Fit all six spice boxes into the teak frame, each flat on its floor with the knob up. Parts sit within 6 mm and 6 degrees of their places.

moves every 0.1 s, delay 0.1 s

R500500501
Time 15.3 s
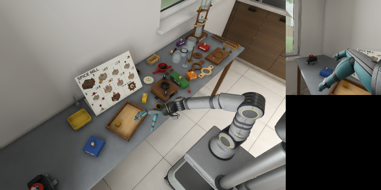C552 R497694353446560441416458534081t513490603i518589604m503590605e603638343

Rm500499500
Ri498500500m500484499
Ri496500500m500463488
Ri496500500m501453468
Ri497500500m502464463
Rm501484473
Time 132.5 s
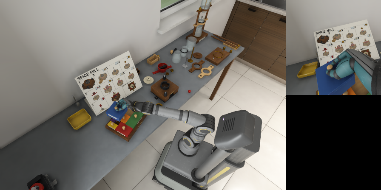C552 R459711395417553481477499597006t513526604i513552605m506538552e580696355

R540520555e525501513
R533521546500504500500e520501512
R523517532
R513510519
R506505509
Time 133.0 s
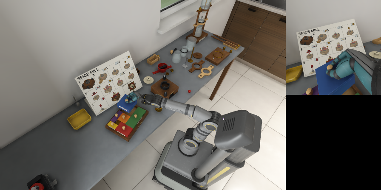C552 R470717410417553485481499598006t513526604i513552605m506538552e587696359

hold
hold
hold
R500506502498501502500
R500514502496500504500
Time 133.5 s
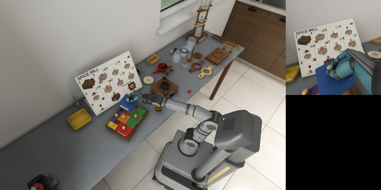C552 R471718411417553485482499598006t513526604i513552605m506538552e587696359

R500522502496500504500e502500505
R500526502497500504500e501500506
R499526501e499500505
R499524501499500501500
R500517500
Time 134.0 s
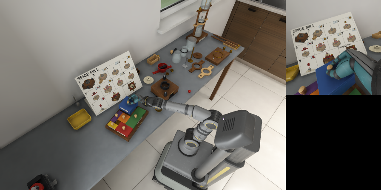C552 R471727412414548484482502598006t513526604i513552605m506538552e588696361

R500510500
hold
hold
hold
R500500501
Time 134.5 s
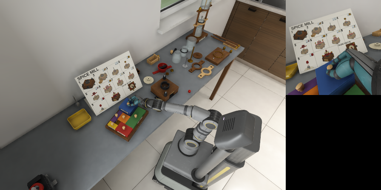C552 R471729412414548483482502598006t513526604i513552605m506538552e587696361

hold
R500500498501500499500
R501499495
R501499493
R501499494
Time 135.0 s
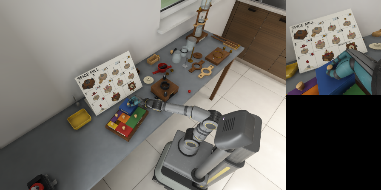C552 R471729411415549484482501598006t513526604i513552605m506538552e587696360

R501501496e503501501
R500503499e502500502
R500505500e501500503
R500506500e499500501
hold
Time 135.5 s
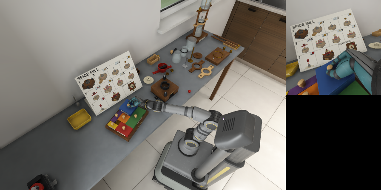C552 R472730410415549484482501598006t513526604i513552605m506538552e588696360

hold
hold
hold
R500500501
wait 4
R499500501
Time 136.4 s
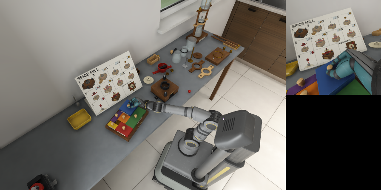C552 R472731410415549484482501598006t513526604i513552605m506538552e588696360

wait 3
R500503500t502509498i501493498
R501506500
R501509501
R501509501
R500509501
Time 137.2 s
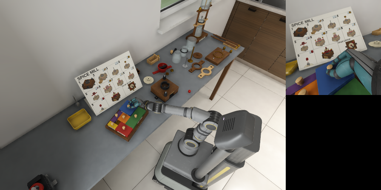C552 R472733410415549484482501598006t513526604i513552605m506538552e587696359

R500508501t501506498i501494498
R500506501t500502500i500498500
Rt500499500i500501500
Rt500499500i500501500
Rt500498500i500502500
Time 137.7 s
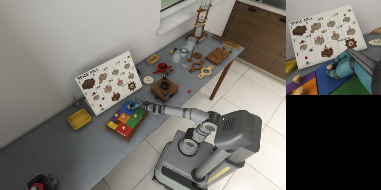C552 R472736410415549484482501598008t513525605i513553605m506538552e586696358

Rt500498500i500502500
Rt500496500i500504500
Rm500500502
Rm500498506
Rm500498506
Rm500499506
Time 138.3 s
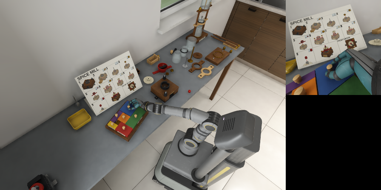C552 R472736410415549484482501598014t513521605i513558605m506537556e586696358

Rm500500502
Rm500500502
Rm500500502
hold
Rm500500502
hold
R500498500t500498500i500502500
R500490500t500492500i500508500
R502479501t500488500i500512500
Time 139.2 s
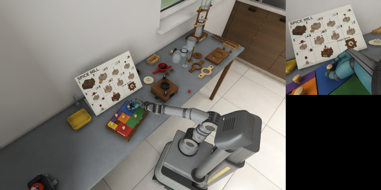C552 R472736410415549484482501598014t513520605i513558606m506536562e586696358

R510465503
R520457504e534507520
R533455507t500497500e545513523
R541460509e549517522
R541469509500500499500
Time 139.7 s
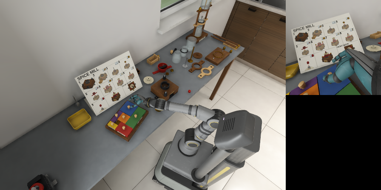C552 R476724410414549484482501598032t512509605i513570606m506536562e595698363

R535477508
R522486505
R512492503
hold
R501499501
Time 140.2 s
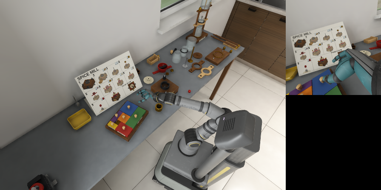C552 R489715413415550484482501598032t512508605i513570606m506536562e608703368

hold
hold
hold
hold
hold
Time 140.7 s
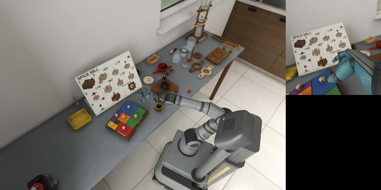C552 R489715413415550484482501598032t512508605i513570606m506536562e608704368

hold
hold
hold
hold
hold
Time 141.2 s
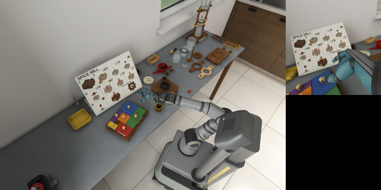C552 R489715413415550484482501598032t512508605i513570606m506536562e608704368

done
